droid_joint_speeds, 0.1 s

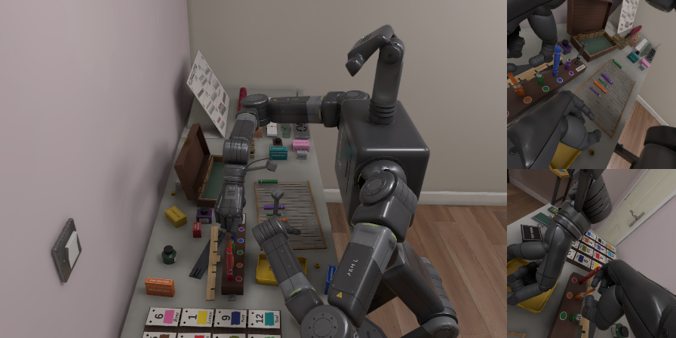R joints 79 23 -84 108 79 -56 4, 363 77 152, -4 3 -100, 16 99 2, 7, tips 18 31 106, 18 63 108, 6 43 74, -10 40 66, -22 39 59. L joints 47 57 -70 133 89 -53 52, 205 45 126, -72 -46 -52, -69 59 43, 11, tips 15 -29 124, 15 -65 125, 6 -44 75, -10 -40 66, -21 -39 60. Torso joints 311. Base. Camera 310 999 980, 1 -83 -56, -100 -2 2

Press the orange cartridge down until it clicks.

[0.00, 0.00, -0.01, 0.02, -0.03, -0.01, 0.00, 0.93, 0.000, 0.000, 0.000, 0.000, 0.000, 0.000, 0.000, 0.000, 0.000, 0.000, 0.000, 0.000, 0.000, 0.000, 0.000, 0.00, 0.00, 0.00, 0.00, 0.00, 0.00, 0.01, 0.88, 0.000, 0.000, 0.000, 0.000, 0.000, 0.000, 0.000, 0.000, 0.000, 0.000, 0.000, 0.000, 0.000, 0.000, 0.000, -0.002, 0.000, 0.000, 0.00]
